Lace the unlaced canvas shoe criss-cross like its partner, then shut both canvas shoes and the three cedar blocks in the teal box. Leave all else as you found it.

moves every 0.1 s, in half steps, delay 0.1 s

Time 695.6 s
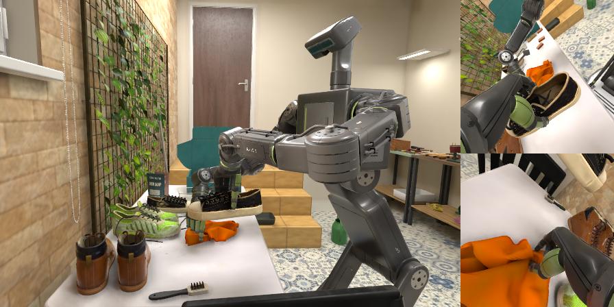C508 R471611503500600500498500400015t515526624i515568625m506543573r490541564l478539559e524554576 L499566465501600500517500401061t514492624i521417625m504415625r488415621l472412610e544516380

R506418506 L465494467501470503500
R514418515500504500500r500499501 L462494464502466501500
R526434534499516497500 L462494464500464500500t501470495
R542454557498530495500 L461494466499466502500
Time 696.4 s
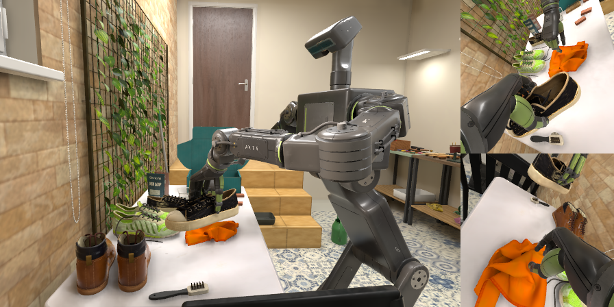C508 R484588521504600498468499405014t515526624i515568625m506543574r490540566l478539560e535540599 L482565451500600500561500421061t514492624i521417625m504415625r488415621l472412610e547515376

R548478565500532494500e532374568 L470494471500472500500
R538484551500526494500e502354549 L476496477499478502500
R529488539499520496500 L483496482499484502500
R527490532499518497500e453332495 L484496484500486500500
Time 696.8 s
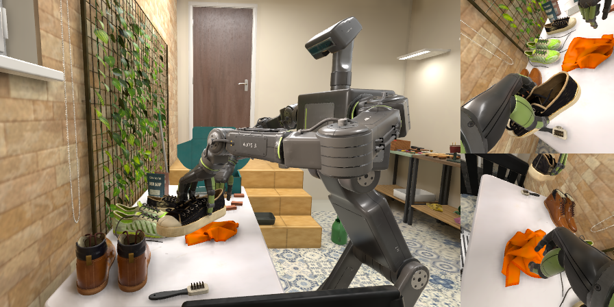C508 R492584534506600496447500415014t515526624i515568625m506543574r490540566l478539560e542514614 L475565446500600500575500434061t515492624i521417625m504415625r488415622l472412610e547513376

R528488529499516497500e463366483 L484494484500486500500
R524486529499514497500e491416489 L487494487499488502500
R518492517e501462496
Re499492497 L503496499
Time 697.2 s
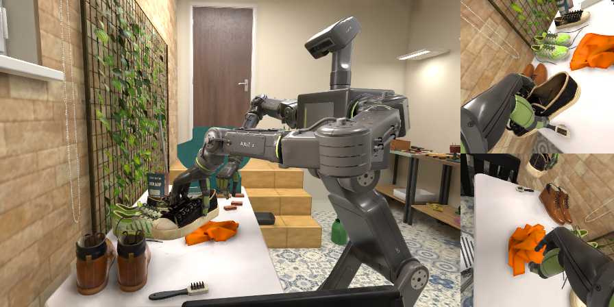C508 R497582540507600495439500421014t515526624i515568625m506543574r490540566l478539560e536486613 L472564443500600500581500441061t515492624i521417625m504415625r488415622l472412610e547513376

hold
hold
hold
hold
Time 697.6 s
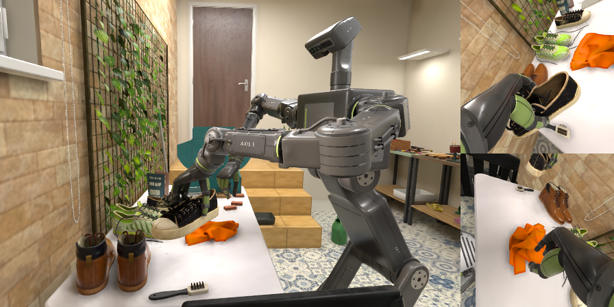C508 R497582540507600495439500421014t515526624i515568625m506543574r490540566l478539560e536485613 L472564443500600500581500441061t515492624i521417625m504415625r488415622l472412610e547513376

Re509514505
Re516522510
Re518524510
Re516520510
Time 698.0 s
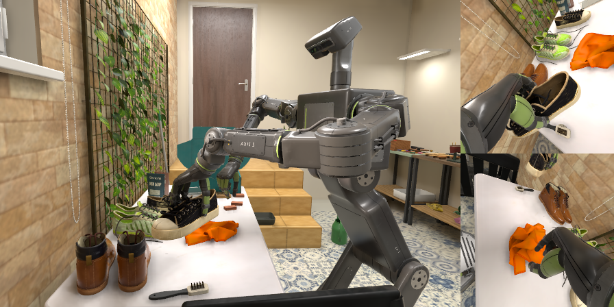C508 R497582540507600495439500421014t515526624i515568625m506543574r490540566l478539560e538487614 L472564443500600500581500441061t515492624i521417625m504415625r488415622l472412610e547513376

Re513520506
hold
Re509512505
Re511514506
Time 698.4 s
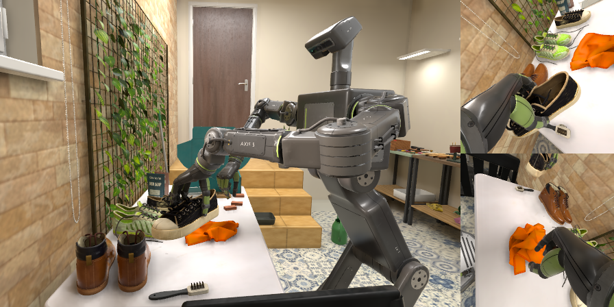C508 R497582540507600495439500421014t515526624i515568625m506543574r490540566l478539560e540490615 L472564443500600500581500441061t515492624i521417625m504415625r488415622l472412610e547513376

R501496498e511516506
Re509514505
Lt502470495
Re505510504
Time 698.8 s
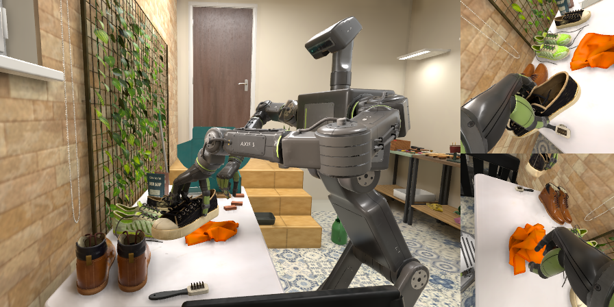C508 R497582540507600494439500421014t515526624i515568625m506543574r490540566l478539560e542493616 L472564443500600500581500441061t515492624i521417625m504415625r488415622l472412610e547513376

hold
Re505512504
hold
Re506510502 Le499500502
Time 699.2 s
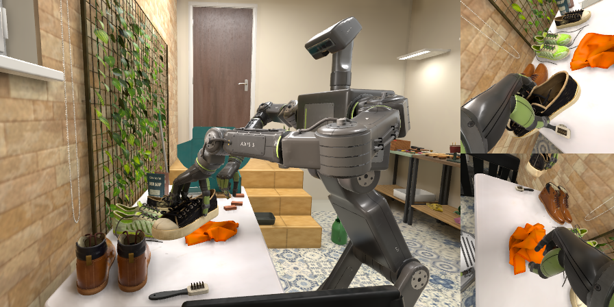C508 R497582540507600495439500421014t515526624i515568625m506543574r490540566l478539560e544495616 L472564443500600500581500441061t516492624i521417625m504415626r488415622l472412610e547513376

hold
Re506510502 Le499500502
hold
hold
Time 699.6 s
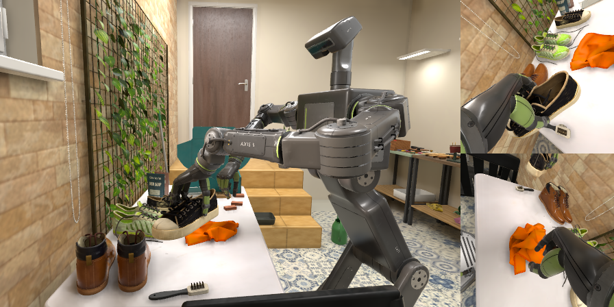C508 R497582540507600495439500421014t515526624i515568625m506543574r490540566l478539560e545497617 L472564443500600500581500441061t516492624i521417625m504415626r488415622l472412610e547513376

Re506510502 Le499500502
hold
Re508512503 Le499502502
hold
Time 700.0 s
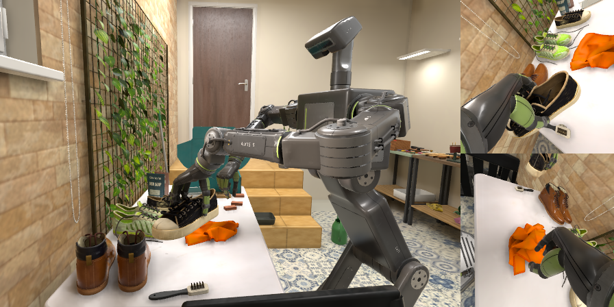C508 R497582540507600495439500421014t515526624i515568625m506543574r490540566l478539560e546498617 L472564443500600500581500441061t516492624i521417625m504415626r488415622l472412610e547513376

Re506512502 Le499502502
Le498492499
Re508514501
Re510518501 Le500500500
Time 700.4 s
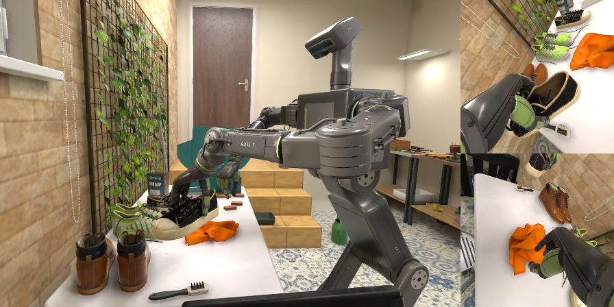C508 R497582540507600495439500421014t515526624i515568625m506543574r490540566l478539560e547500617 L472564443500600500581500441061t516492624i521417625m504415626r488415622l472412610e547513376

hold
Re507514498
hold
hold
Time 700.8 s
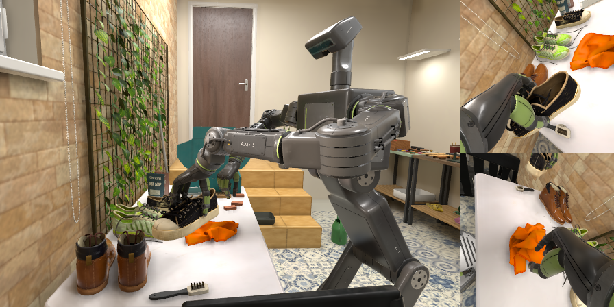C508 R497582540507600495439500421014t515526624i515568625m506543574r490540566l478539560e550504618 L472564443500600500581500441061t516492624i521417625m504415626r488415622l472412610e547513376

hold
Lt500470495i500517498m500509499
hold
B500497497
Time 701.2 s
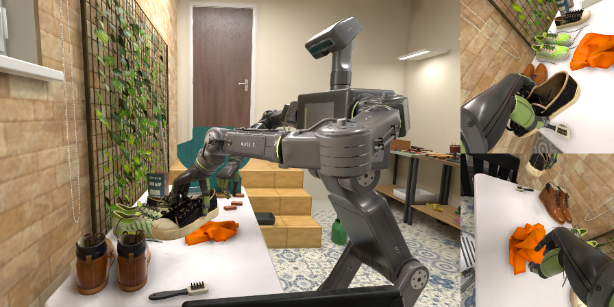C508 R497582540507600495439500421014t515526624i515568625m506543574r490540566l478539560e550504618 L472564443500600500581500441061t516492624i521417625m504415626r488415622l472412610e547513376

B499488487
R502498501 B497477474
L501494509498500499500 B496466462
B495457453
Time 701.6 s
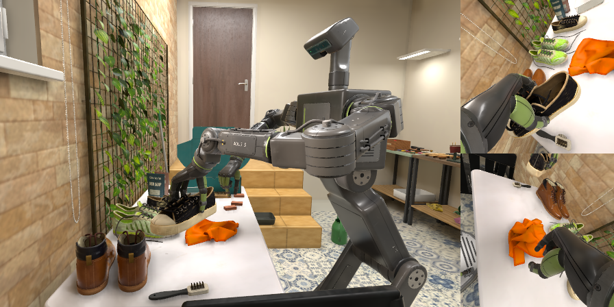C508 R499581550507600495435501424014t515526624i515568625m506543574r490540566l478539560e554504624 L469565455500600501578501437061t515492624i521417625m504415626r488415622l472412610e542513383

B494450446
B492445440
B492444438
B492446440
